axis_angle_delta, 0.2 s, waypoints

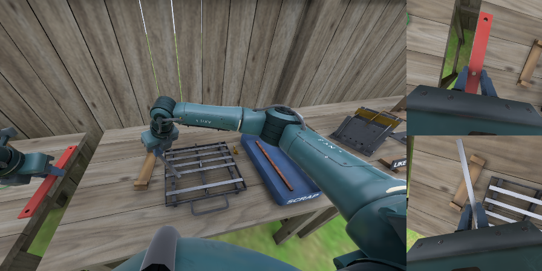R 514 64 126, 22 26 -94, 49 -86 -12, 12. L 481 386 136, 42 -1 -91, -1 -100 0, 28. Base. Head -13 40. Camera 113 -18 522, 75 -17 -64, -22 -98 0

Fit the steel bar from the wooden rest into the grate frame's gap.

right position: -4.5 -6.2 0.0; rotation: -0.12 -0.08 0.99 35.2; gripper: 0.0
left position: -0.1 0.0 0.2; rotation: 0.77 0.61 0.18 0.3; gripper: 0.0
base: 0.0 0.0 0.0
